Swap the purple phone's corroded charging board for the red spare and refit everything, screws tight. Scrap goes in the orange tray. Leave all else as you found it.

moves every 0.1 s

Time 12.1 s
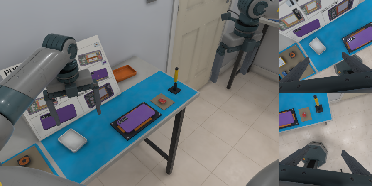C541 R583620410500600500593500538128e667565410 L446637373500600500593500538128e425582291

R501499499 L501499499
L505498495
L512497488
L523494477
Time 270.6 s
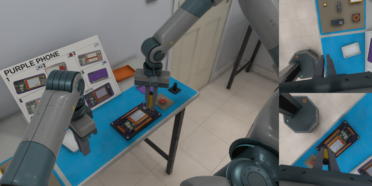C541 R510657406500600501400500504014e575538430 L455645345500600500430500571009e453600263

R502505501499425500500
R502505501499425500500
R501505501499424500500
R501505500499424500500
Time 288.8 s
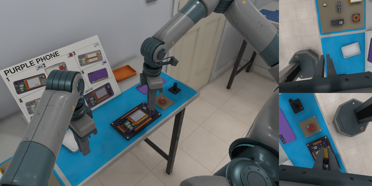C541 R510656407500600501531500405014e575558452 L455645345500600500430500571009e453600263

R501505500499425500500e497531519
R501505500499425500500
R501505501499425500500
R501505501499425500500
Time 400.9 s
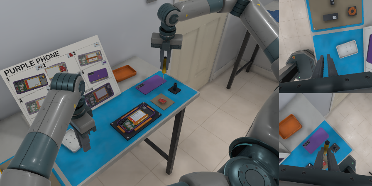C541 R529642458503599516599499483013e607570477 L452654354500600500431500572013e450602271

R523489495529509493500e471464469
R522492494529510492500
R522495494529510491500
R521498493529510491500e454475457
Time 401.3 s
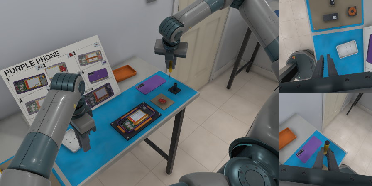C541 R537640456516586548596498471013e596558466 L452654354500600500431500572013e450602271

R520499494527510492500e453475451
R517500494524509493500e456482454
R513504495517506495500
R508507498509503497500
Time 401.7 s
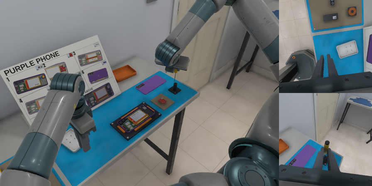C541 R542640454529567569592500461013e581551451 L452654354500600500431500572013e450602271

R505507500
R503504500501501500500
hold
R501499499
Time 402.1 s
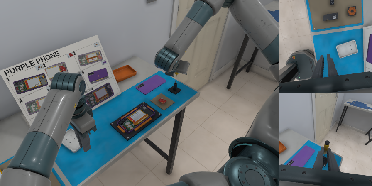C541 R543642454531564570591500460013e579552450 L452654354500600500431500572013e450602271

hold
hold
R502500500
R502501499
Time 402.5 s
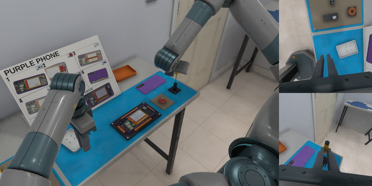C541 R543642454531564570591500460013e579552450 L452654354500600500431500572013e450602271

R502502499
R502502499
R502502500
R502502500
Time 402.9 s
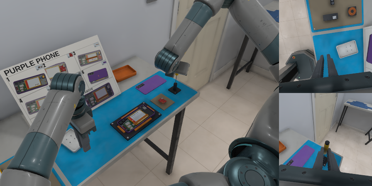C541 R543643454531564570591500460013e578553450 L452654354500600500431500572013e450602271

R501502500
hold
R501501500
hold
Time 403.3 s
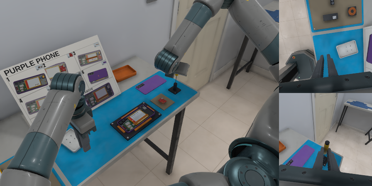C541 R543644454531564570591500460013e578553450 L452654354500600500431500572013e450602271

hold
hold
R502501500
R502503500
R502507500
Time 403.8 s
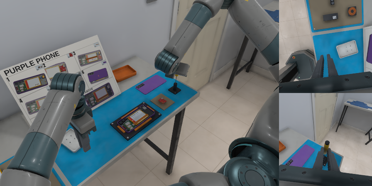C541 R543645454531564570591500460013e578554450 L452654354500600500431500572013e450602271

R502509500
R502512499
R502514499
R501515500
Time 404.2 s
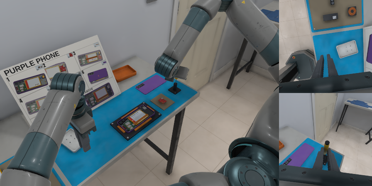C541 R543649453531564570591500460013e576556451 L452654354500600500431500572013e450602271

R501513500
R501510500
R501507500
R502504500
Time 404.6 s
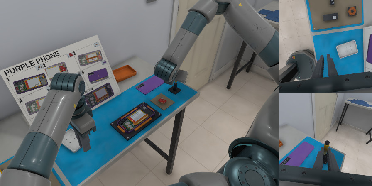C541 R543653454531564570591500460013e574559452 L452654354500600500431500572013e450602271

R502502500
hold
R501500500
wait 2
R501500500500500500530
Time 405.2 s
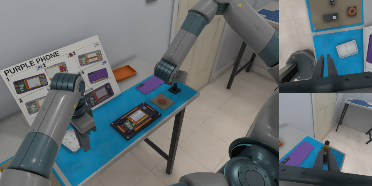C541 R543653453531564570591500460013e574560452 L452654354500600500431500572013e450602271

hold
hold
hold
hold
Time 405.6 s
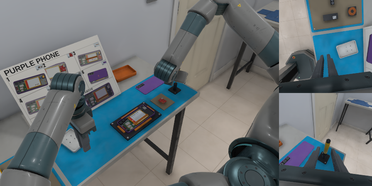C541 R543653454531564570591500460043e574560452 L452654354500600500431500572013e450602271

hold
R502496500496498501500
R502490500490494503500
R502481501481488505500e550478524
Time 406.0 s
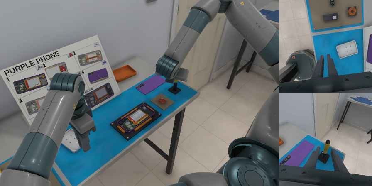C541 R543652453527569567593499463043e577558454 L452655354500600500431500572013e450602271

R502472502471482508500e578477537
R502468501466475507500
R502470500466468504500
R501477501471461499500
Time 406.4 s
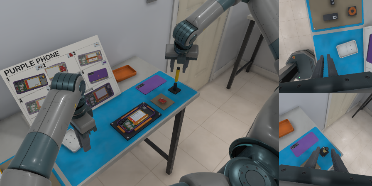C541 R544642454505591540600497495043e606553467 L452654354500600500431500572013e450602271

R500484501478455494500
R500489500483450492500e536523523
R500491499485448491500e526523519
R501491499485448492500e518523515
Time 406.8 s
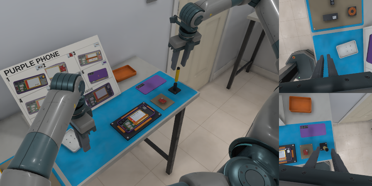C541 R543637454496598518584493553043e622561477 L452654354500600500431500572013e450602271

R502491500486450492500e510525514
R502492501487455493500e503521510
R502494500490464494500
R501496499493476496500
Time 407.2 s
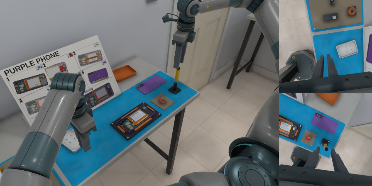C541 R544635454499600502547499588043e625568481 L452654354500600500431500572013e450602271

R501497499497487498500
hold
hold
hold
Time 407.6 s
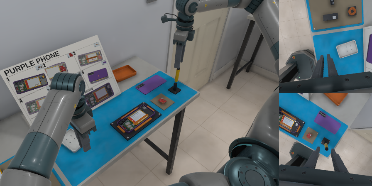C541 R543635454500600500540500592043e624570481 L452654354500600500431500572013e450602271

R503510502498500502500
R505521503496500504500
R505537503496500504500
R503546501e505525510
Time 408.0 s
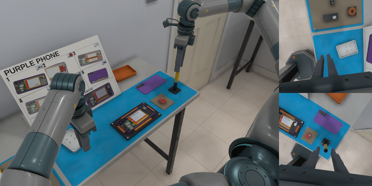C541 R544643455496600496540505592043e627575484 L452654354500600500431500572013e450602271

R500548499e498523508
R499544498500500501500e495520506
R499534498
R500526498
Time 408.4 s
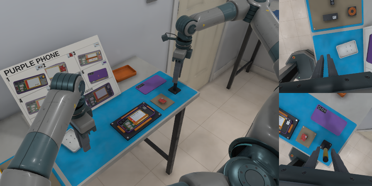C541 R544658454496600496540505592043e626582486 L452654354500600500431500572013e450602271

R501514499
hold
hold
hold
R501500500500500500460
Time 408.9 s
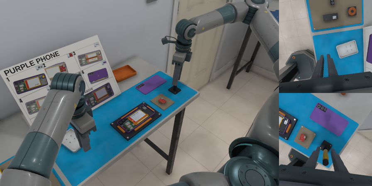C541 R544661454495600496540505592043e626584486 L452654354500600500431500572013e450602271

R501500500500500500460
R501500500500500500462
hold
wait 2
R502492500
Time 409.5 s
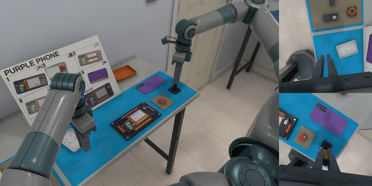C541 R544661454496600496540505592014e626584486 L452654354500600500431500572013e450602271

R502484500
R502474501
R503469501
R503469501
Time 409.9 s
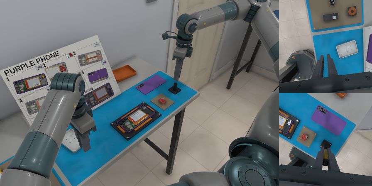C541 R544654454495600496540505592014e627581486 L452654354500600500431500572013e450602271

R503474501e502487496
R502483501
hold
hold
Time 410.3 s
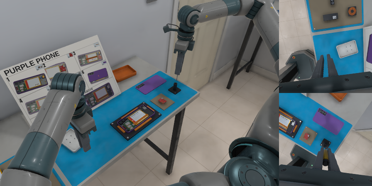C541 R544647455496600496540505592014e628577485 L452654354500600500431500572013e450602271

hold
R508491501 L508500508500500500496
R518483503 L515502518
R536478507501500499500 L526504533
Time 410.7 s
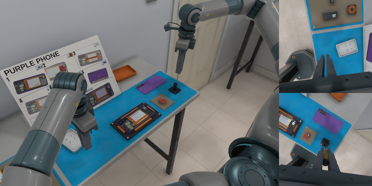C541 R546645455495600496540505592014e631576485 L454655357500600500431500572008e449602273

R554480511501500498500 L535506544
R565487514502500497500e558501500 L541508552e491497559
R569493514502500497500e560506498 L544508556e494496565
R559498511502500496500e550507497 L544509557e496497568
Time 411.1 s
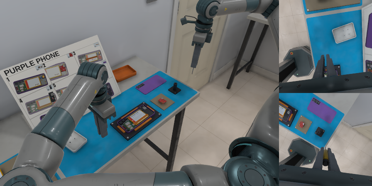C541 R566639459497600498540503592014e650577484 L467658373500600499431500572008e447601292

R545499508 L544509557e500500569
R525500504 L543509556e504500569
R511499502 L543509556e508501569
L543509556e512502569
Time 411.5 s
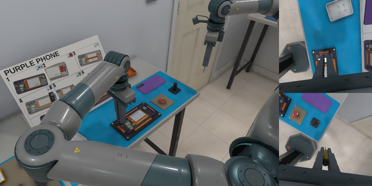C541 R578639462500600499540501592014e660579483 L482661393500600499431501572008e448600316

R501499499 L543510556e516502568
R501499498501500500500 L543510555
L541511552
L533511542
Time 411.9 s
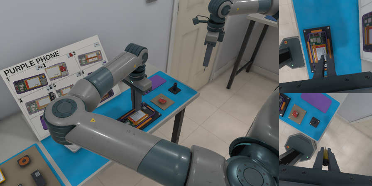C541 R578640462500600500540500592014e660579483 L497665413500600499431501572008e455601340

L524511530
L513508516
hold
hold
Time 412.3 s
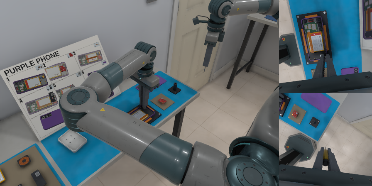C541 R578640462500600500540500592014e660579483 L503668421500600499431501572008e459603349

hold
R500499499
hold
hold
R499499498 L499499498
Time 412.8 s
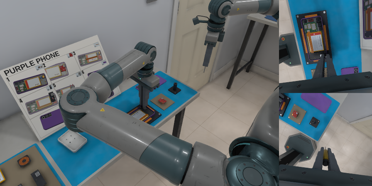C541 R578640462500600500540500592014e660579483 L503668421500600499431500572008e459603349

hold
R499498498 L499499498
hold
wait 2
L500501499
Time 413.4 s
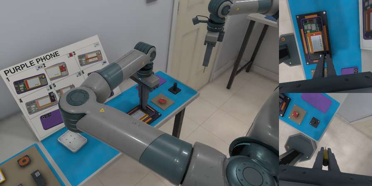C541 R578639461500600500540500592014e659578483 L503668421500600500431500572008e458603349

L499502499
L499504499
L500503499
L500502498
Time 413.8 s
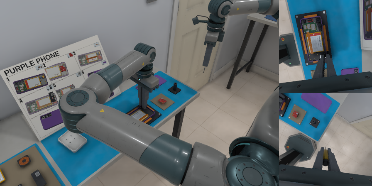C541 R578639461500600500540500592014e659578483 L503669421500600499431500572008e458604349

hold
L500500498500500500497
hold
hold
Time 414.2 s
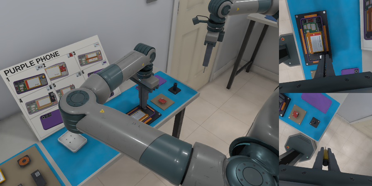C541 R578639461500600500540500592014e659578483 L503669421500600500431500572003e458604349

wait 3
L500499499
L500497499
L500495499
L500494499
hold
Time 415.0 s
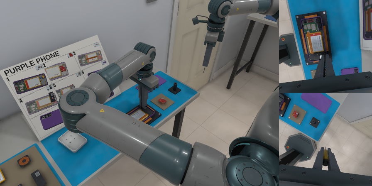C541 R578639461500600500540500592014e659578483 L503668421500600499431501572003e458603349

L500496499
hold
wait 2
L501501499
L501503499
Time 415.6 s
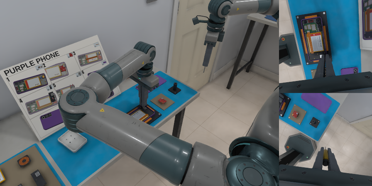C541 R578639461500600500540500592014e659578483 L503668421500600499431500572003e459603349

L501504499
L500504498
hold
L500501498501500500506
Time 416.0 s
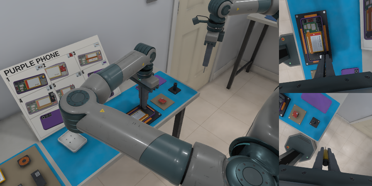C541 R578639461500600500540500592014e659578483 L503669421500600499431500572003e458604349

hold
L500500499
L500498499
L500496499
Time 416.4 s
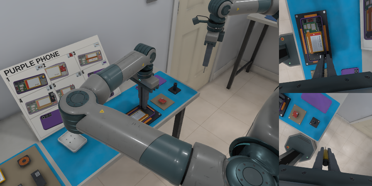C541 R578639461500600500540500592014e659578483 L503669421500600500431500572008e458604349

L500495499
hold
hold
hold
hold
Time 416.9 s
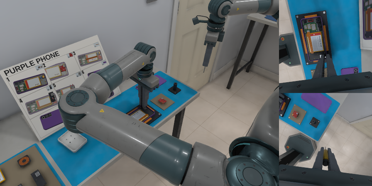C541 R578639461500600500540500592014e659578483 L503668421500600500431500572008e458603349

L500499499500507500500
L501499498500516500500
L502499498500529500500
L502499498500540500500
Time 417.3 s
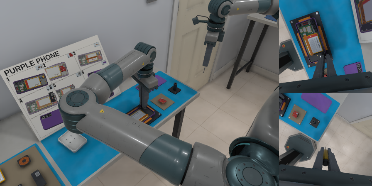C541 R578639461500600500540500592014e659578483 L503668421500600500449500586008e458604349

L502499499500547500500
L502499499500548500500
L502499499500540500500
L502499498500530500500
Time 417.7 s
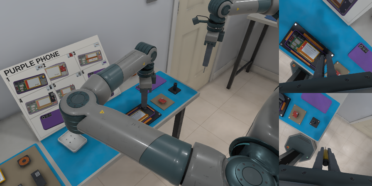C541 R578639461500600500540500592014e659578483 L504668421500600500500500600008e458605349

L501499498500517500500
L501499498500508500500
hold
hold
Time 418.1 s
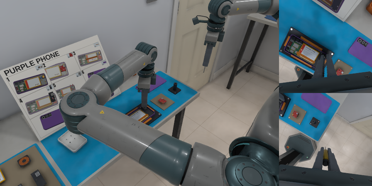C541 R578639461500600500540500592014e659578483 L504668421500600500511500599008e459605349

L500499499
hold
L500500499
L500502499
L501503499500501500500
L501503499
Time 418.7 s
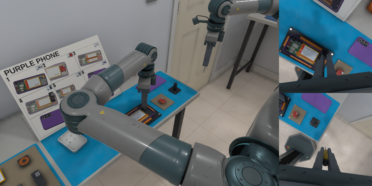C541 R578639461500600500540500592014e659578483 L504669421500600500511500599008e459606349

L500502499
hold
hold
L500500498500500500497
hold
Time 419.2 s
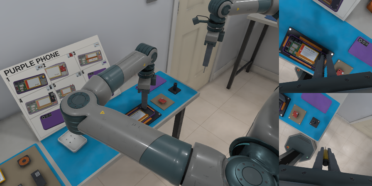C541 R578639461500600500540500592014e659578483 L504669421500600500511500599008e459606350

hold
hold
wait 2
L500500499500480500500e500497500
L500499500500461500500
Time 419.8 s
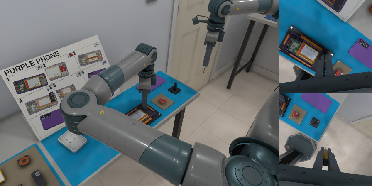C541 R578639461500600500540500592014e659578483 L504669421500600500500500600003e459606350

L499499501500447500500
L499499501500443500500
L499499501500442500500
L499499501501442500500
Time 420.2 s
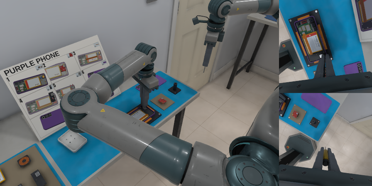C541 R578639461500600500540500592014e659578483 L504669422500600499437501577003e459604350

L498499500501443501500
L498499500500443501500e501495501
L498499499500443500500
L498499499500442500500
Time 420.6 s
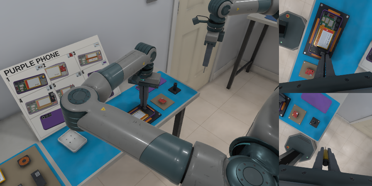C541 R578639461500600500540500592014e659578483 L503669422500600500402500519003e459603350

L497499499501442500500
L497499498500442500500
L498499498500443500500
L498499498500446500500e500495499
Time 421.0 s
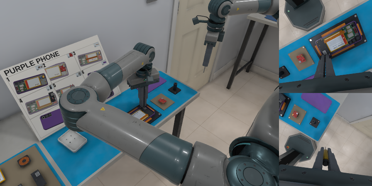C541 R578639461500600500540500592014e659578483 L502669422500600500413500451003e459602349

L499498498500462501500
L500497498
L501495498500494500500
L500495499
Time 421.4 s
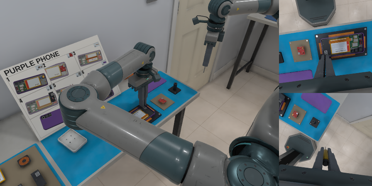C541 R578639461500600500540500592014e659578483 L502669422500600500428500431003e459600349

L500495499
hold
hold
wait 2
L501499499500523500509
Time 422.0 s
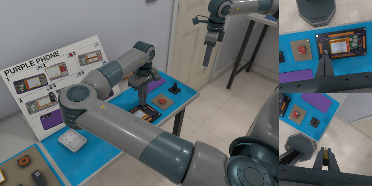C541 R578639461500600500540500592014e659578483 L502668422500600500428500431001e459600349

L502500499500545500500
L502500500501562500500
L502500499501566500500
L503499499500567500500
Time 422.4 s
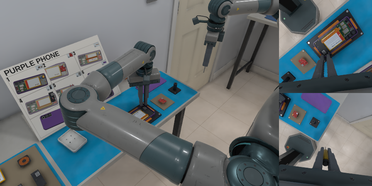C541 R578639461500600500540500592014e659578483 L503668422500600500401500486010e459602349

L503499498500567500500
L503499498500567500500
L502499497500567500500e499503499
L502499497500567500500
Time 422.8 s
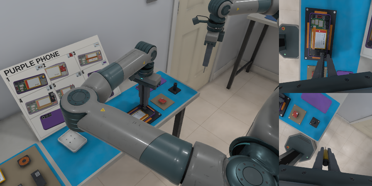C541 R578639461500600500540500592014e659578483 L504668422500600500422500562010e459604350

L502499496500567500500
L501500496500567500500
L501500496500564500500
L500499497500545500500
